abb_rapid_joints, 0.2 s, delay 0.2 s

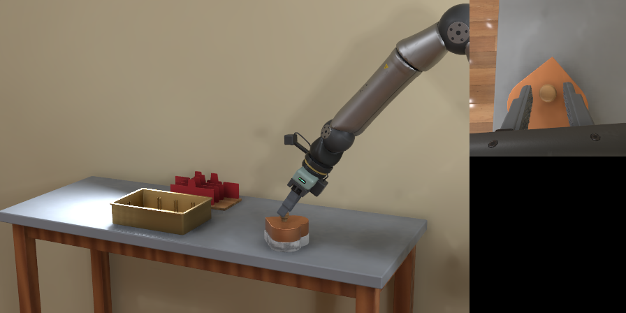R joints -4 36 -8 102 -141 -11 -40, 685 -13 89, 55 2 -83, 5 -100 0, 36. Torso joints 483. Camera 31 1522 615, 45 -86 -23, -89 -45 -1
MoveAbsJ [-3.9,36.2,-7.9,102.1,-141.4,-10.5,-40.1], vmax, fine, tool0;
g_MoveTo 36.1;
Set_torso [482.7];

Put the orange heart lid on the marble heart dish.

MoveAbsJ [-9.6,27.0,-15.0,107.5,-143.6,-15.4,-37.4], vmax, fine, tool0;
g_MoveTo 100.6;
